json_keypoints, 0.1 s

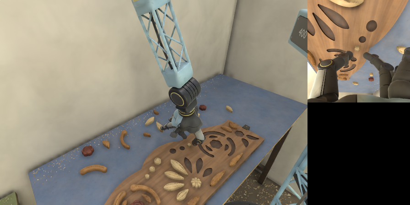R 397 -169 71, -10 -21 -97, 85 -52 2, 29, tips 0 -29 176, 30 125 157, 0 23 178, -30 124 158. Base. Camera 404 424 661, 19 -80 -56, -98 -21 -4
{"arm": {"points": [409.4, -143.0, 187.4, 375.9, -155.9, 70.2, 417.9, -181.6, 71.4], "thumb": [0.0, -29.3, 176.0], "index": [30.3, 124.6, 157.0], "middle": [0.0, 23.2, 177.9], "ring": [-30.3, 123.7, 157.8]}, "base": [0.0, 0.0, 0.000]}

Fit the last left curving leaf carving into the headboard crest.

{"arm": {"points": [415.7, -193.4, 196.3, 385.1, -201.0, 78.3, 423.3, -226.8, 79.0], "thumb": [0.0, -25.8, 175.8], "index": [30.3, 124.7, 157.4], "middle": [0.0, 23.7, 177.2], "ring": [-30.3, 124.0, 157.6]}}
